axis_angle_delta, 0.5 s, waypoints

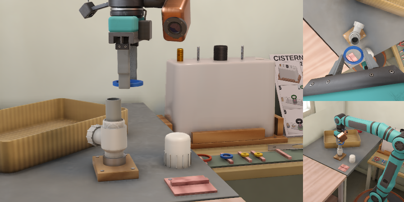R 514 -53 191, 0 0 -100, -36 -93 0, 57. Camera 662 829 326, -21 -96 -19, -98 21 0

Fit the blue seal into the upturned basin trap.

position: 2.6 -2.4 -2.0; rotation: -0.21 -0.03 -0.98 0.9; gripper: 4.7
